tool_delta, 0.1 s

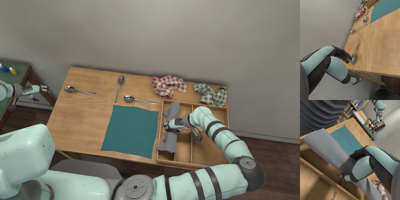R 141 891 308, -1 100 0, -99 -1 17, 35, tips 12 16 104, 18 63 105, 3 64 105. L -518 883 477, 11 99 8, -79 13 -60, 49, tips 13 -9 104, 18 -70 105, 3 -70 105. Base. Camera 985, 3 88 47, 100 -3 0

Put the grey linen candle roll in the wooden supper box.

R499495500501500496485t501513498i500490498m500495499 L500500500500500500501t500500500i500500500m500500500
